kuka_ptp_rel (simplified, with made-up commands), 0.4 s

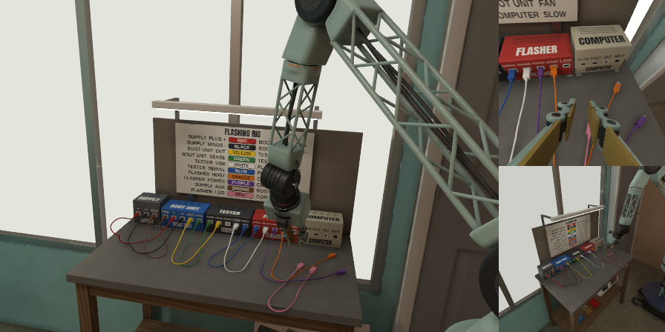R joints 45 45 125 75 -31 -15, 417 -624 93, -15 -56 -82, -96 29 -2, 26. Torso joints 149. Camera 386 554 694, 16 -94 -28, -98 -18 4

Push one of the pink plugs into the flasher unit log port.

PTP_REL {A1 -1.70, A2 -0.25, A3 2.25, A4 3.09, A5 -1.19, A6 3.35}
